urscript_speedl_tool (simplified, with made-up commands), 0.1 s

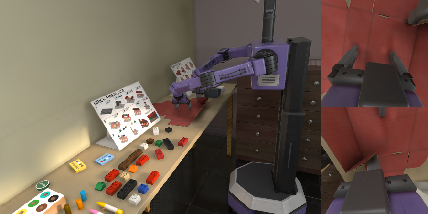R 232 590 1592, -1 100 -3, -91 0 42, 0. L 107 604 1527, 22 86 46, 90 0 -43, 94. Base. Camera 624, -4 36 93, 99 10 0

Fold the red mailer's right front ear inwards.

right: speedl(in_tool([-0.178, 0.179, -0.003, 0.03, 0.00, -0.14]), a=5)
right: rq_move(255)
left: speedl(in_tool([0.000, 0.000, 0.000, 0.00, 0.00, 0.00]), a=5)
left: rq_move(0)
set_base([0.000, 0.000, 0.00])
